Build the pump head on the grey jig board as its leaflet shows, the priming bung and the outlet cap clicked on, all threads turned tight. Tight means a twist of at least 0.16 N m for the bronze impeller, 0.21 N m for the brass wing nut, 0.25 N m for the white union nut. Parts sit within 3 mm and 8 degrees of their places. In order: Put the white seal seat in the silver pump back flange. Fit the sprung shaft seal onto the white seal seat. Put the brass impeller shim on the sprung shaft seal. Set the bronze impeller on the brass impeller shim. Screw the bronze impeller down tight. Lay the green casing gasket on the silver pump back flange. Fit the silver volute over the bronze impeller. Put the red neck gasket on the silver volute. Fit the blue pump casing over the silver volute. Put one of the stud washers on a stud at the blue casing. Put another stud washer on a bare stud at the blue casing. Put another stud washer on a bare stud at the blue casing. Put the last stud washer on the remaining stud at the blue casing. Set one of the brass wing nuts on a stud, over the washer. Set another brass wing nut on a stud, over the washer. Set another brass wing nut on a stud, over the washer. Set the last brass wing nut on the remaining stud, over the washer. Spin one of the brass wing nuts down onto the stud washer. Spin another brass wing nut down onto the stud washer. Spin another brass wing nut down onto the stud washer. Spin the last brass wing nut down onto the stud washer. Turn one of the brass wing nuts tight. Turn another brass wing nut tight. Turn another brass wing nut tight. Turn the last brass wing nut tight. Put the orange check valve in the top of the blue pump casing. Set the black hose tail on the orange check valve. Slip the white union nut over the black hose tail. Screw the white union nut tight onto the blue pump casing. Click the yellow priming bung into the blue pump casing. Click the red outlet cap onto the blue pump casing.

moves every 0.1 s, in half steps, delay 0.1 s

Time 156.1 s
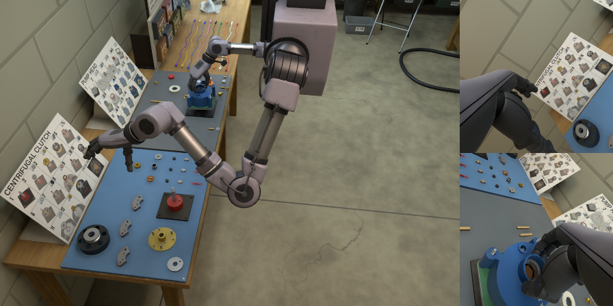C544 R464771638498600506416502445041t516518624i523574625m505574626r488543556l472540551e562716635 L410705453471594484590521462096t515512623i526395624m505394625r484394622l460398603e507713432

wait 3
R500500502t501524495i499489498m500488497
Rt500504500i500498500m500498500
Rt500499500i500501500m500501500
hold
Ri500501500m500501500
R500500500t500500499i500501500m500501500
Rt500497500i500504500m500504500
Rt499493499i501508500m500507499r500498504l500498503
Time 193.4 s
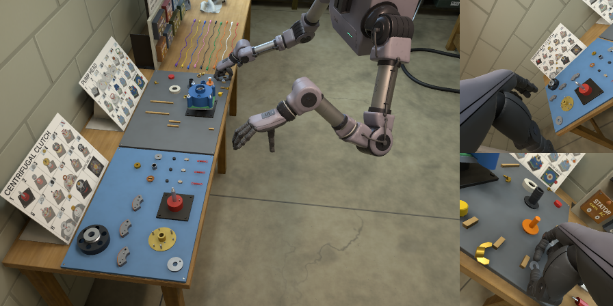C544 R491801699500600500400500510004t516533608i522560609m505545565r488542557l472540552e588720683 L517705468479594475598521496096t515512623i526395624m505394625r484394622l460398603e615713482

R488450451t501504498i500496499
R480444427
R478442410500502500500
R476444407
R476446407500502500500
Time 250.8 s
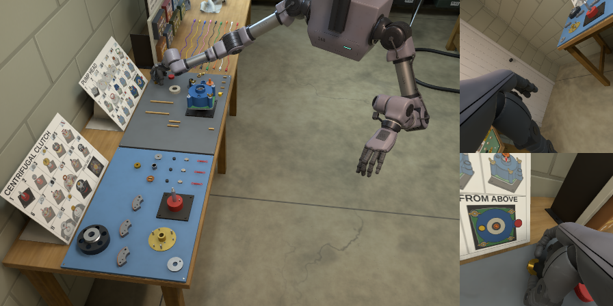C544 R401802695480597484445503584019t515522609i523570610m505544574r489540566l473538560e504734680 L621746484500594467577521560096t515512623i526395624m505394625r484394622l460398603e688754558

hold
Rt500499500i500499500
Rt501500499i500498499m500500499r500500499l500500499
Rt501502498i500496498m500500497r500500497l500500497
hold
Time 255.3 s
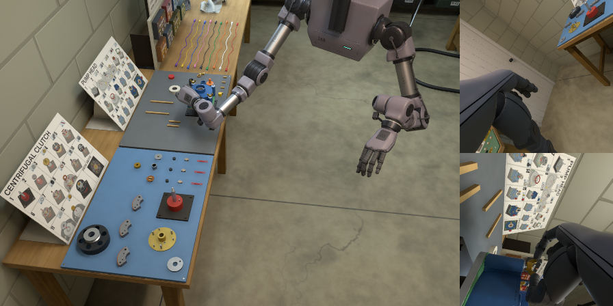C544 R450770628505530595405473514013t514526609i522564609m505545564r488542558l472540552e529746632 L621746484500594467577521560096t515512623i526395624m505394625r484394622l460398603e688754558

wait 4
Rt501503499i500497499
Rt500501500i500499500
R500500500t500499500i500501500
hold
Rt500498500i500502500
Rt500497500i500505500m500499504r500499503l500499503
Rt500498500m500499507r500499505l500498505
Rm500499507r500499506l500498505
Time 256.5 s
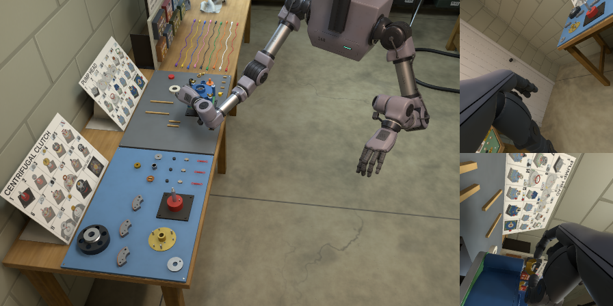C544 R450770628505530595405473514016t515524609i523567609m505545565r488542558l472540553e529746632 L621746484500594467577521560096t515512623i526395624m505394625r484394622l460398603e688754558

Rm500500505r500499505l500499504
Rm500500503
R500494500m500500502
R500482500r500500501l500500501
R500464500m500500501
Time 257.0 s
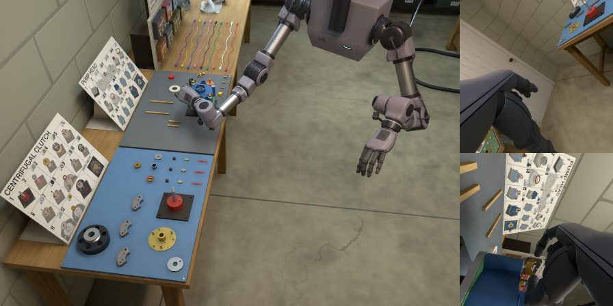C544 R450769628505530595405473514018t515523609i523569609m505544574r489540565l473538559e529746632 L621746484500594467577521560096t515512623i526395624m505394625r484394622l460398603e688754558

R500440500
R500428502
R500436502
R500458500
R502480500
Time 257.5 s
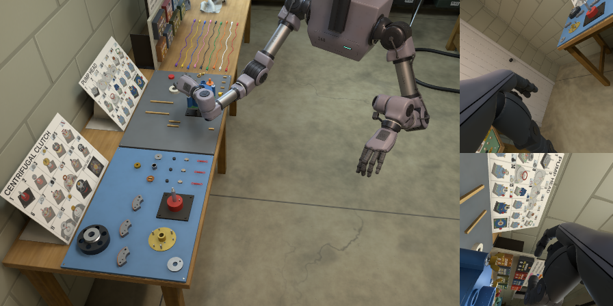C544 R450755628505530595405473514018t515523609i523569609m505544574r489540566l473538559e529747634 L621746484500594467577521560096t515512623i526395624m505394625r484394622l460398603e688754558

hold
R500500500
hold
B498499498
B492493490
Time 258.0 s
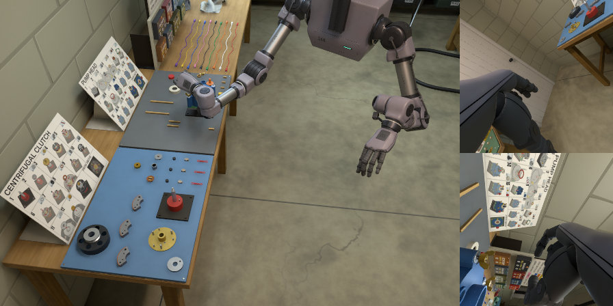C544 R450752628505530595405473514018t515523609i523569609m505544574r489540566l473538559e529747633 L621746484500594467577521560096t515512623i526395624m505394625r484394622l460398603e688754558

B482484477
B470476463
B461470452
B456466446
B454464444
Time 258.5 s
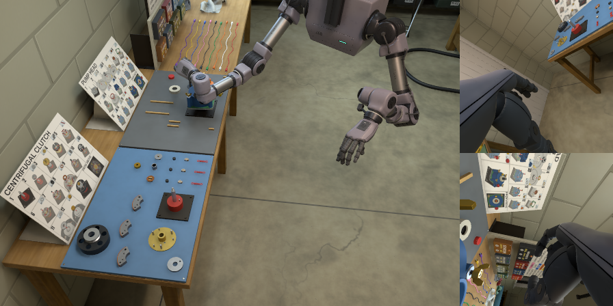C544 R450752668517530594407473526018t515523609i523569609m505544574r489540566l473538559e528747669 L601746504496595468584521550096t515512623i526395624m505394625r484394622l460398603e675754571

B453463443
B456466446
B462471453
B472478465
B482485477
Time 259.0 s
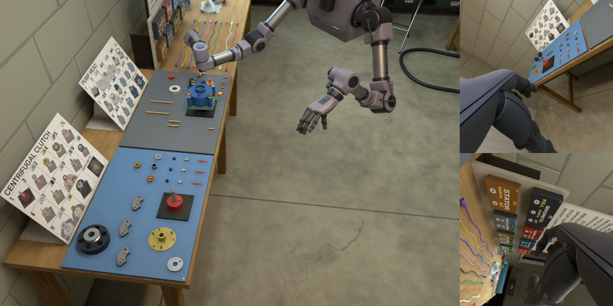C544 R458752728534530589413473542018t515523609i523569609m505544574r489540566l473538559e534747709 L577747539490595469592521534096t515512623i526395624m505394625r484394622l460398603e663754588

B493494490
hold
hold
hold
hold
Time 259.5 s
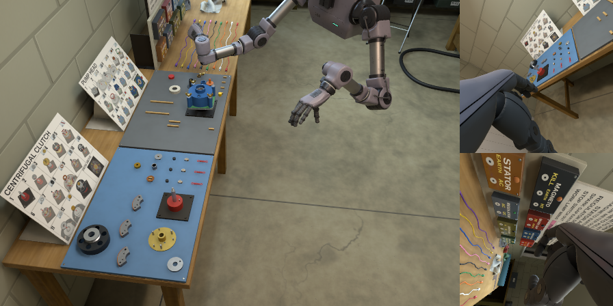C544 R461752739538530588415473546018t515523609i523569609m505544574r489540566l473538559e536747718 L573746546488594469593521530096t515512623i526395624m505394625r484394622l460398603e660754592

hold
hold
Rt501501500
Rt513506503i501509505m500500505r500500501
Rt536525500i503531509m500511532r500499516l500499506
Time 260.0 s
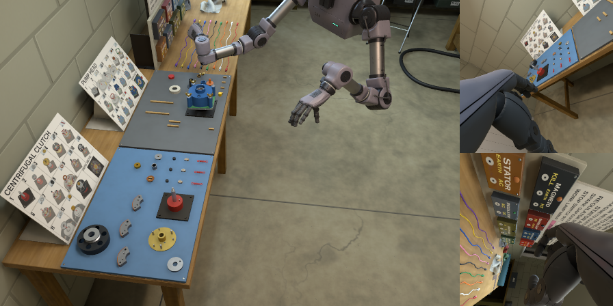C544 R461752740538530588415473546018t515523609i523569609m505544574r489540566l473538559e536747718 L573746546488594469593521530096t515512623i526395624m505394625r484394622l460398603e660754592

Rt546544489i505555499m500554550r499525547l499507528
Rt535558473i506556485m500597527r494577546l492543543
Rt502559465m500595492r492597515l484579522
Rt490538475i502515489r493572486l484574494
Rt491513491i501505495m500513490r497530483l493534487
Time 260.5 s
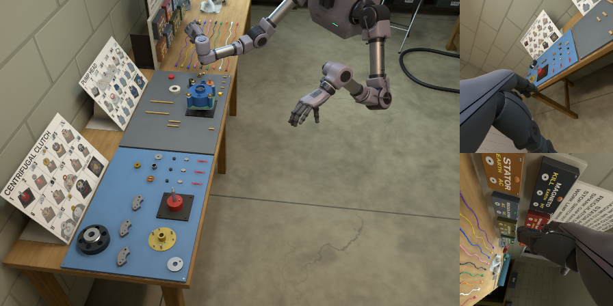C544 R461752740538530588415473546034t570586586i529635604m505635617r483610619l465581606e536747718 L573746546488594469593521530096t515512623i526395624m505394625r484394622l460398603e660754592

Rt497500502i500500501m500493506r499509492l498507494
Rt496492510i499489510m500444522r502480513l502492506
Rt489486515i498482515m500401496r507423513l509460513
Rt479482514i498479515m500407453r508400474l515426492
Rt479485508i498486509m500452439r505429440l513433459
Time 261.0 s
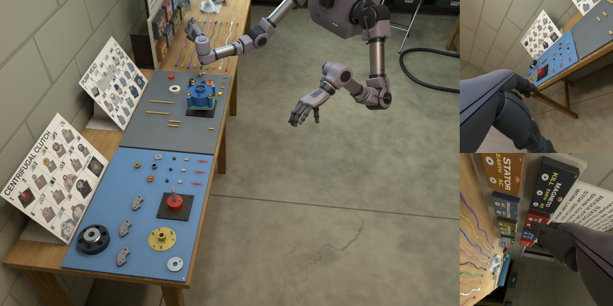C544 R461752740538530588415473546000t554594586i529629610m505588626r484608620l460602600e536747718 L572746546488594469593521530096t515512623i526395624m505394625r484394622l460398603e660754592

Rt487491503i499492504l507465455
Rt495495502i499493503m500500488l501494472
Rt498499501m500500497r500501494
R500500500498500500500t498499501l500501496
R503506495491498502500i500499501m500500499
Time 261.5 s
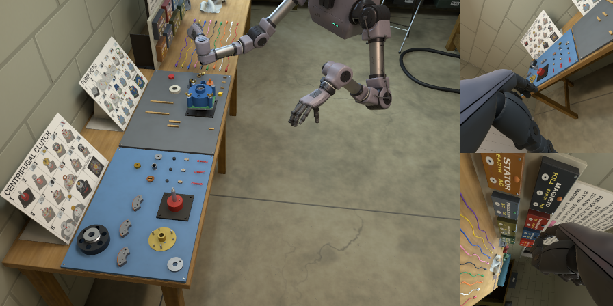C544 R461752740538530588415473546000t534578595i527611620m505540565r489537559l473536556e536747718 L572746546488594469593521530096t515512623i526395624m505394625r484394622l460398603e660754592

R507516489481494503500t499500499
R513530481464488505500
R519540474450484508500
R522546471442482508500
R522548471439480505500
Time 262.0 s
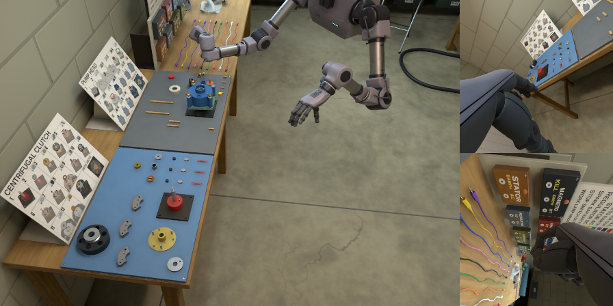C544 R463759735529553580412481545000t532579594i526610621m505540564r489537558l473536555e542752719 L572746546488594469593521530096t515512623i526395624m505394625r484394622l460398603e660754592

R522550472437480503500
R521550474437482503500
R521552474436482500500
R519552474436480498500
R519552476439480497500
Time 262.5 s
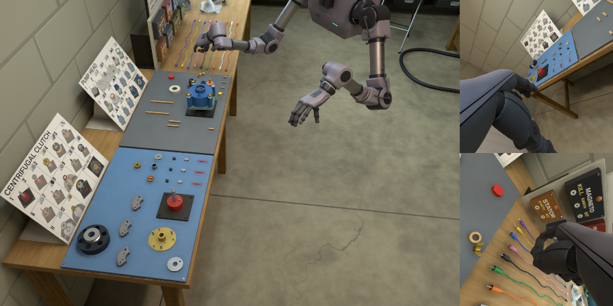C544 R469774726516590540405503532000t532579594i526610621m505540564r489537558l473536555e553761728 L572746546488594469593521530096t515512623i526395624m505394625r484394622l460398603e660754592

R516550477444482494500
R513536483458488493500
R509522488470492496500
R503510495484496498500
R500504500
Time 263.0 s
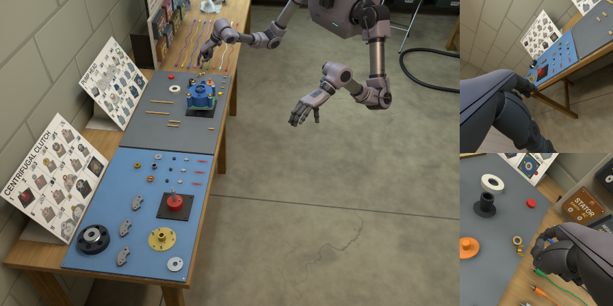C544 R473786719517599500402517514000t532579594i526610621m505540564r489537558l473536555e558764747 L572746546488594469593521530096t515512623i526395624m505394625r484394622l460398603e660754592

hold
hold
hold
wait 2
R498502501
hold
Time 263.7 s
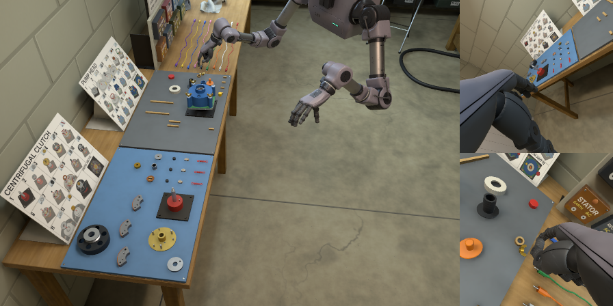C544 R473786719517598498402518513000t532579594i526610621m505540564r489537558l473536555e558764748 L572746546488594469593521530096t515512623i526395624m505394625r484394622l460398603e660754592

hold
hold
R500518500
R500538498
R502544499
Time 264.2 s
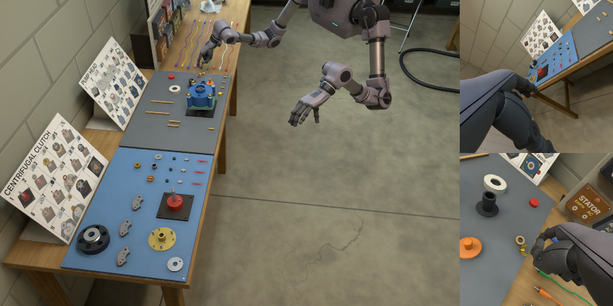C544 R472789719518598498402518513000t532579594i526610621m505540564r489537558l473536555e558764749 L572746546488594469593521530096t515512623i526395624m505394625r484394622l460398603e660754592

R500538498
R500528500
R502516499
R508506494
R513502489
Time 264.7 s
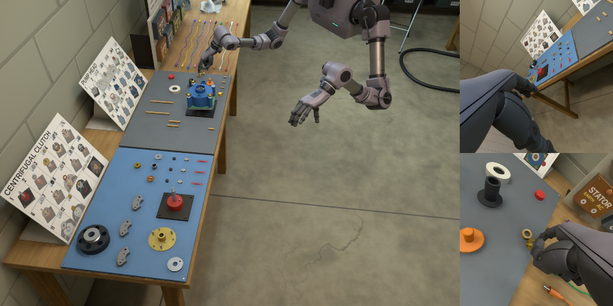C544 R473797718518598498402518513000t532579594i526610621m505540564r489537558l473536555e562766747 L572746546488594469593521530096t515512623i526395624m505394625r484394622l460398603e660754592

R520500485
R523500483
R521500481
R521500481
R521498483
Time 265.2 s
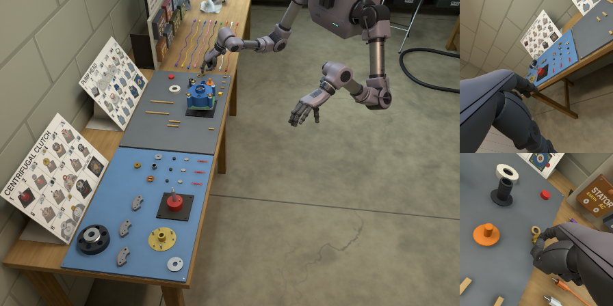C544 R478797714517598498402517513000t532579594i526610621m505540564r489537558l473536555e565767744 L572746546488594469593521530096t515512623i526395624m505394625r484394622l460398603e660754592

R520494487
R513474491
R505454497
R500444500
R500450500
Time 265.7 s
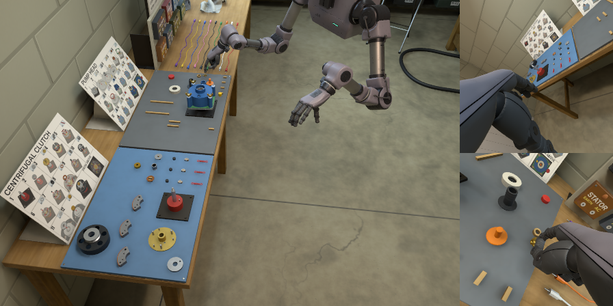C544 R482788712517598498402517513000t532579594i526610621m505540564r489537558l473536555e566768740 L572746546488594469593521530096t515512623i526395624m505394625r484394622l460398603e660754592

R500470498
hold
hold
R500500500
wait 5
R493502502
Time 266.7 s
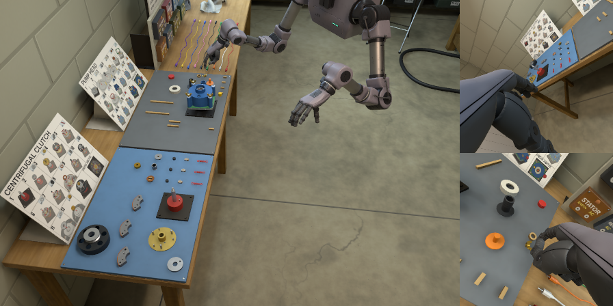C544 R482784711517598498402518513000t532579594i526610621m505540564r489537558l473536555e565767740 L573746546488594469593521530096t515512623i526395624m505394625r484394622l460398603e660754592

R487506509
R486508513
R489508512
R493504504
hold
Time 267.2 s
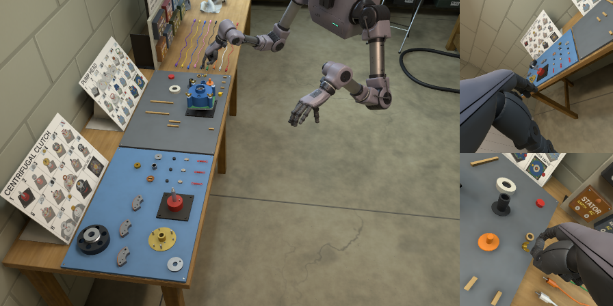C544 R479786714518598498402518513000t532579594i526610621m505540564r489537558l473536555e563766743 L573746546488594469593521530096t515512623i526395624m505394625r484394622l460398603e660754592

R500500500
hold
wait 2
R500520500
R500540502
R500548500
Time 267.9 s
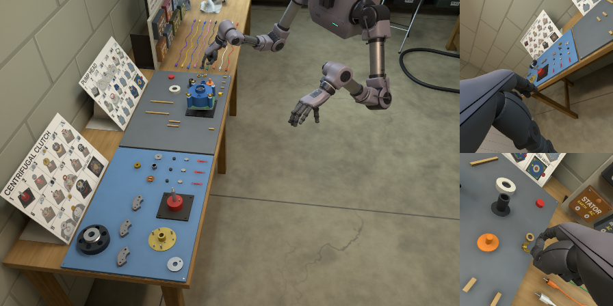C544 R479787714517598498402518513000t532579594i526610621m505540564r489537558l473536555e563767743 L572746546488594469593521530096t515512623i526395624m505394625r484394622l460398603e660754592

R500540500
R500526498
R503514497
R505506487
R507502479
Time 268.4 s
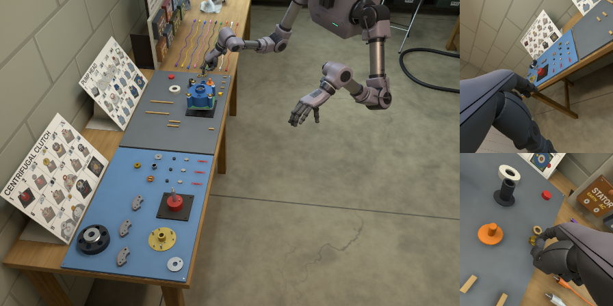C544 R479796714518598498402518513000t532579594i526610621m505540564r489537558l473536555e566768743 L573746546488594469593521530096t515512623i526395624m505394625r484394622l460398603e660754592

R510498476
R510494478
R506474485
R502454490
R501444496
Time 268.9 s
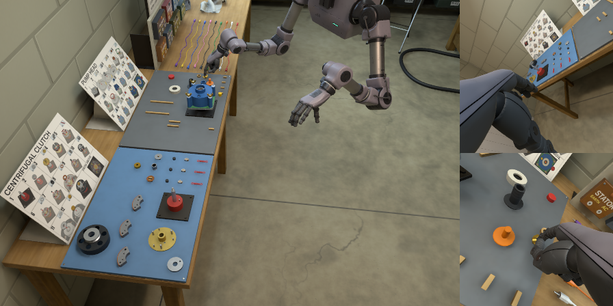C544 R482793708517598498402517513000t532579594i526610621m505540564r489537558l473536555e567768736 L573746546488594469593521530096t515512623i526395624m505394625r484394622l460398603e660754592

R500450498
R500468500
hold
hold
hold
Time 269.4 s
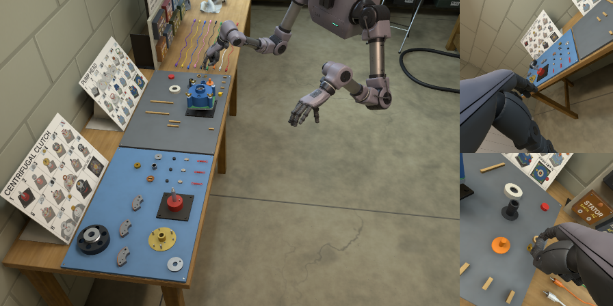C544 R482784708517598498402517513000t532579594i526610621m505540564r489537558l473536555e565767735 L573746546488594469593521530096t515512623i526395624m505394625r484394622l460398603e660754592

Rt500499501
Rt500493509i500499501m500500501
Rt498472524i500497502m500501503r500500502
Rt491444531i500496503m500501505r500501504l500500502
Rt486423519i500495502m500503508r500502506l500501503
Rt486440506m500502507r500502506l500501504
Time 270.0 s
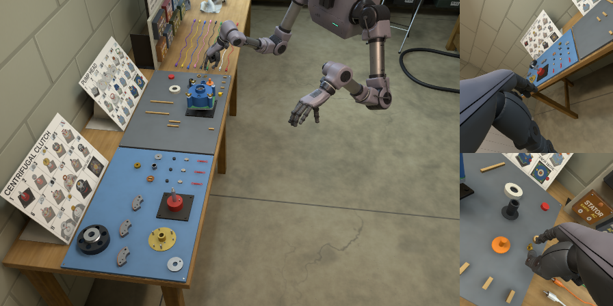C544 R482784708517598498402518513008t530551619i526608623m505541567r489538560l473536555e565767735 L573746546488594469593521530096t515512623i526395624m505394625r484394622l460398603e660754592

Rt491464496m500502505r500502504l500501503
hold
hold
hold
hold
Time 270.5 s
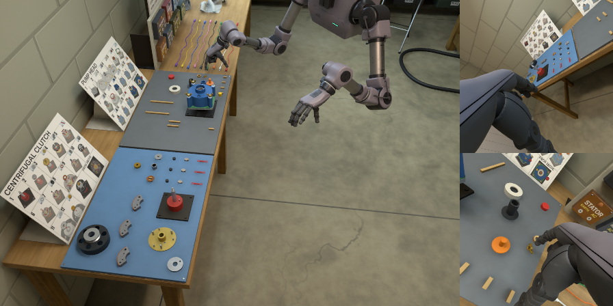C544 R482784708517598498402518513070t516489623i526605624m505543574r489540566l473538559e565767735 L573746546488594469593521530096t515512623i526395624m505394625r484394622l460398603e660754592

hold
hold
R492502500499492504500t499508501i499492501
R479506501496484507500t499511501i499489501
R464510505495472511500t500513501i499488501
R451514506492460515500t500511496i499489496
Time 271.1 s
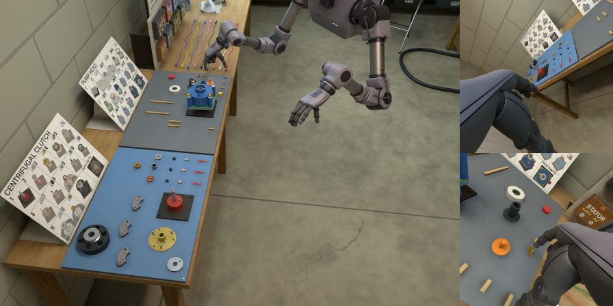C544 R478785708514599497401514505057t515497624i525595625m505543574r489540566l473538559e563767739 L573746546488594469593521530096t515512623i526395624m505394625r484394622l460398603e660754592

R447516507490454516500t500511491i499489491
R449514507488456515500t500510487i499490488
R459510506489466512500t500510488i499491489
R474506504492478506500t500510493i499491493
R487504501t500506498i500500499
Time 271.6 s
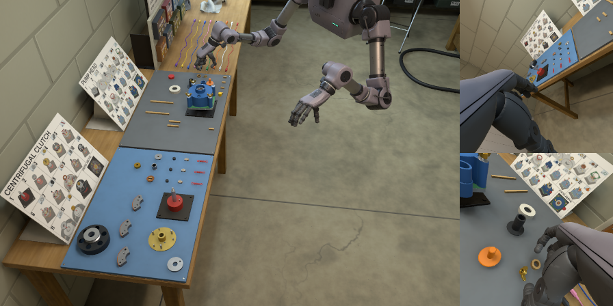C544 R465789709504600493405502468029t515516610i524577611m505543574r489540566l473538559e557763754 L572746546488594469593521530096t515512623i526395624m505394625r484394622l460398603e660754592

Rt500508498i499493497m500500499r500500499l500500499
R500500500500500502500t500502499i500498499m500501500l500500501
R500500500t500502499i500498499m500501500l500500501
Rt500499500i500499500m500500501
R500502500t501506498i500491497m500499498r500500498l500500498
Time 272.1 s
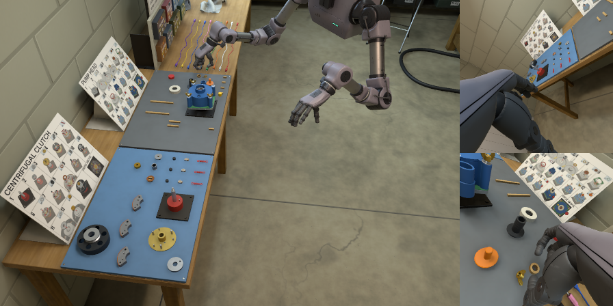C544 R464789709503600492406500466020t515522608i523572609m505544574r489540566l473537560e557763754 L573746546488594469593521530096t515512623i526395624m505394625r484394622l460398603e660754592

R500516500t500500501i500498500m500499500r500500501l500500499
R500534500t500504500i500497500m500500499r500499500
R500550500t499497501i500504502m500500501r500500501l500500501
R500558500500498502500t500498500
R500542500
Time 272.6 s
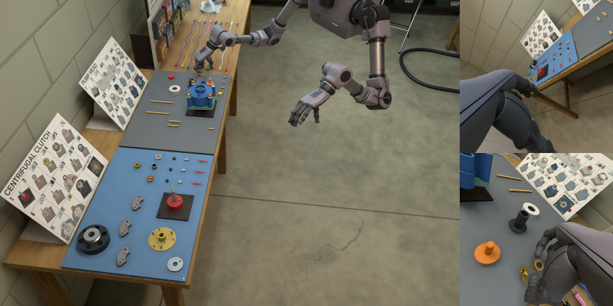C544 R464797709503600492406500465016t515524608i523569609m505543574r489540565l473538559e559764753 L572746546488594469593521530096t515512623i526395624m505394625r484394622l460398603e660754592

R502522500
R500508500
R500504500
hold
hold
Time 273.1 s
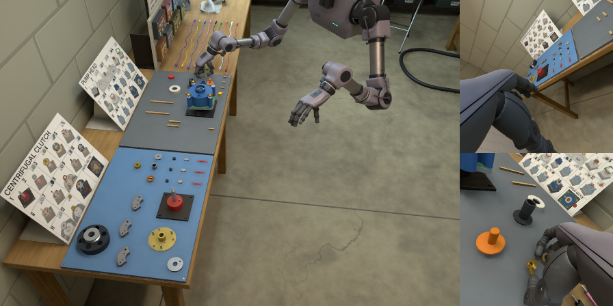C544 R464802709503600492406500465019t516523608i523570610m505543574r489540566l473538559e560765753 L572746546488594469593521530096t515512623i526395624m505394625r484394622l460398603e660754592

Rt500502500i500498500
Rt500505500i500495500
hold
Ri500496500
Rt500499500i500499500
Ri500498499m500500499
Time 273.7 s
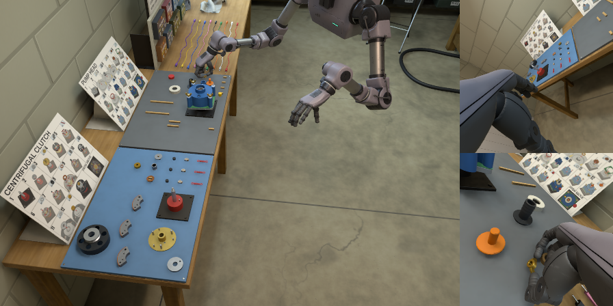C544 R464802709503600492406499465012t515527608i523566610m505543574r489540566l473538559e560765753 L572746546488594469593521530096t515512623i526395624m505394625r484394622l460398603e660754592

Rt501501499i500496498m500500497r500500497l500500497
Rt500503499i499495498
Rt500504499m500500497r500500497
Rm500500497r500500497l500500498
Rm500500497l500500498
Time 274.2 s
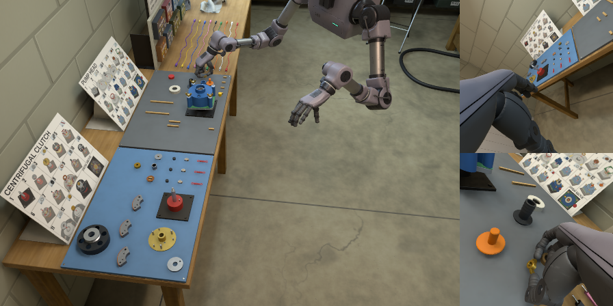C544 R464802709503600492406499465013t515526608i522564609m505543571r489540562l473538557e560765753 L573746546488594469593521530096t515512623i526395624m505394625r484394622l460398603e660754592

R500500500m500500497r500500497l500500498
R500496500m500500497r500501497l500501498
R500492500
R494480500502500500500m500501498l500501498
R486470498507500504500
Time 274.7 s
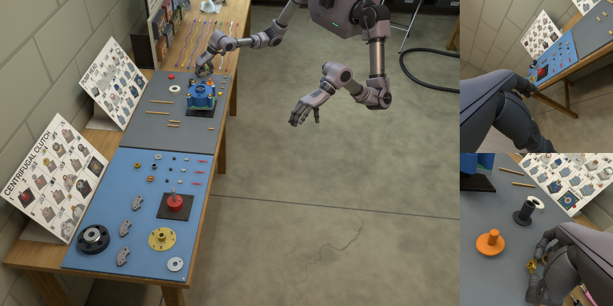C544 R464800709503600492406500465013t515526609i522564609m505544566r488541558l473539553e560764753 L573746546488594469593521530096t515512623i526395624m505394625r484394622l460398603e660754592

R464470497518500511500
R444478494529500516500m500500499r500501499l500501500
R423492493540502523500
R411504494545502526500
R415510493545500526500
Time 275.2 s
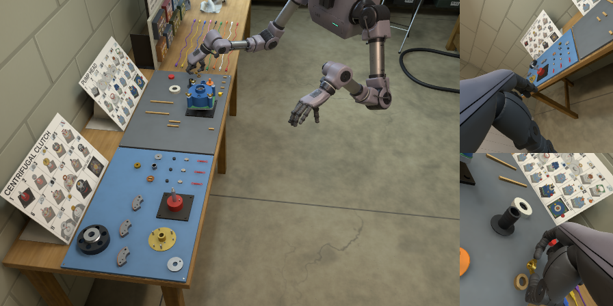C544 R449796709489598516406495465013t515526609i522564609m505544564r488542557l472540552e553762740 L572746546488594469593521530096t515512623i526395624m505394625r484394622l460398603e660754593

R425514493539500525500
R452516494527500517500t502505498
R478514496514498510500
R492508500
hold
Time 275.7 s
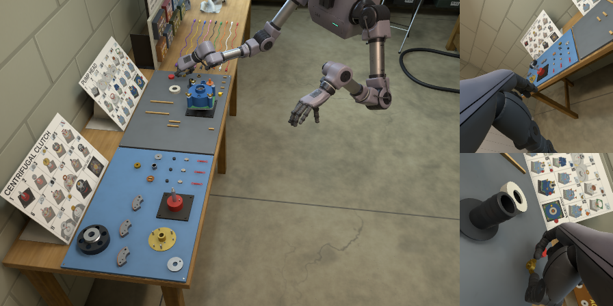C544 R435799709475588540408491463013t515526608i522564609m505544564r488542557l472540552e545756726 L573746546488594469593521530096t515512623i526395624m505394625r484394622l460398603e660754593

R498500500
hold
hold
R500504500
R500506500
R500508500
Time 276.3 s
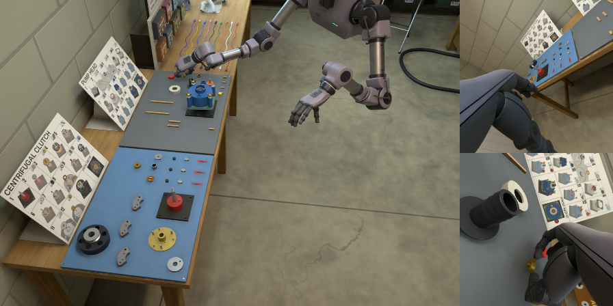C544 R435799709475588540408490463013t515526608i522564609m505544564r488542557l472540552e545756725 L573746546488594469593521530096t515512623i526395624m505394625r484394622l460398603e660754592

R500508500
R500508500
R500506500
hold
hold
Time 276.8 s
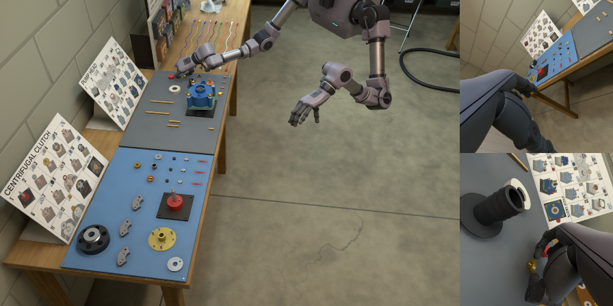C544 R435801709474588539408490463013t515526608i522564609m505544564r488542557l472540552e545756725 L572746546488594469593521530096t515512623i526395624m505394625r484394622l460398603e660754592

R502504500t501502499i500497499
Rt501500500i500499500
Rt500499500i500501500
hold
Rt500498500i500502500
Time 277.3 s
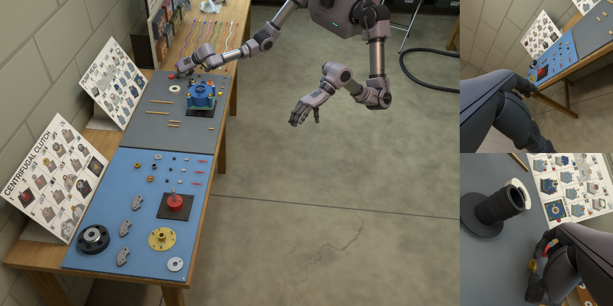C544 R435801709475588539408490463014t515526608i523565609m505544564r488542557l472540552e545756725 L572746546488594469593521530096t515512623i526395624m505394625r484394622l460398603e660754592

Rt500498500i500502500
Rt500498500i500504500m500499503r500499503l500499502
Rm500500506r500499505l500499504
Rm500500506r500499505l500499505
Rm500500506r500499505l500499504
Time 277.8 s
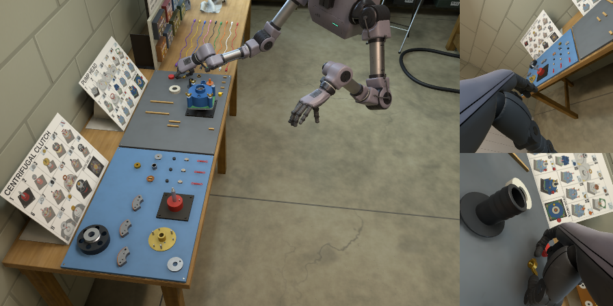C544 R435801709475588539408490463018t515523608i523569610m505544569r488541561l473539555e545756725 L573746546488594469593521530096t515512623i526395624m505394625r484394622l460398603e660754592

R500496500r500499504l500499503
R500492500
R500480500m500500501
R500460500r500500501
R500452500
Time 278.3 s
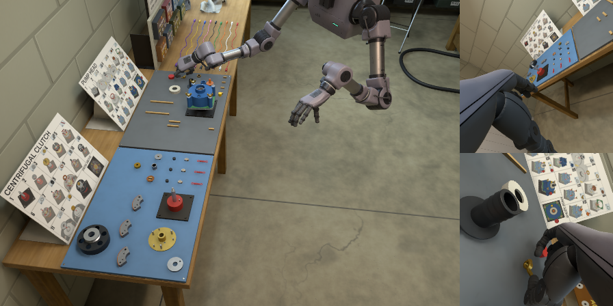C544 R435798709475588539408490462018t515523608i523569610m505543574r489540565l473538559e545756726 L573746546488594469593521530096t515512623i526395624m505394625r484394622l460398603e660754592

R500458500
R500472500
R498488500
hold
R500500500
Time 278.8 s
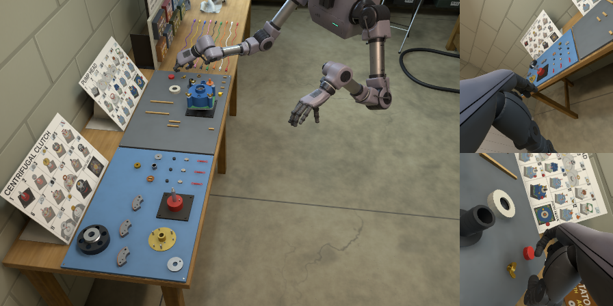C544 R435790709475588539408490462018t515523608i523569610m505543574r489540566l473538559e545756726 L573746546488594469593521530096t515512623i526395624m505394625r484394622l460398603e660754592

hold
R500500500499500496500
R498498500494500490500
R496494501486498482500
R495494503477496469500
R495492503471496461500
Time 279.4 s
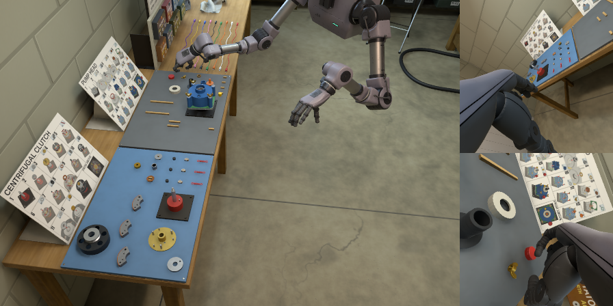C544 R435790709481592535407495462018t515523608i523569610m505543574r489540566l473538559e542754727 L573746546488594469593521530096t515512623i526395624m505394625r484394622l460398603e660754592

R495492503471496460500
R495494503475496462500
R498494501482496473500
R498496500489498485500
hold
